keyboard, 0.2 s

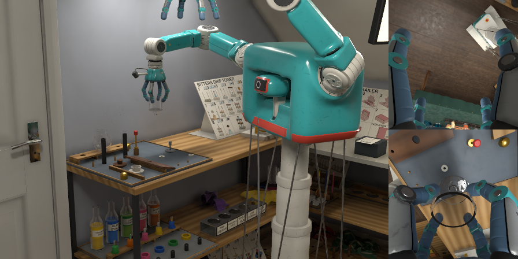R -158 380 2082, -1 100 0, 30 0 95, 50, tips 0 -32 123, 32 0 123, 0 32 123, -32 0 123. L -9 28 1357, 0 100 0, -39 0 92, 126, tips 0 73 123, 73 0 123, 0 -73 123, -73 0 123. Base. Camera 1493, 0 24 97, 100 0 0

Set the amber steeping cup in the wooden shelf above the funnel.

R> d1 x15 L> w1 B -36 6 -6.1
